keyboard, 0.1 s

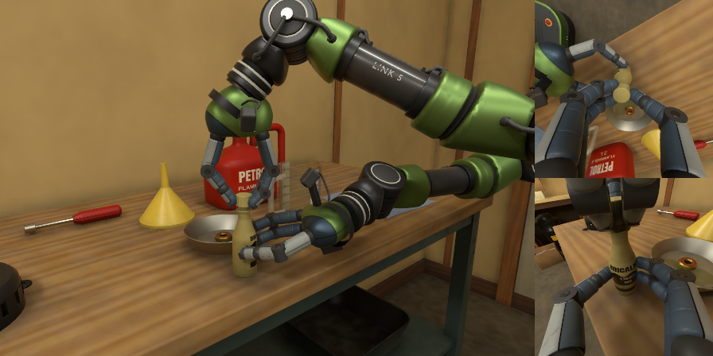R -29 221 490, -96 27 -6, -6 0 100, 28, tips 0 -23 144, 12 23 146, -12 23 146. L -38 145 491, 0 100 -1, -99 0 -12, 12, tips 0 14 144, 12 -15 146, -12 -14 146. Camera 266, 0 23 97, 100 1 0

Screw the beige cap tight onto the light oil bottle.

R> x15 L> a1 r1 x12
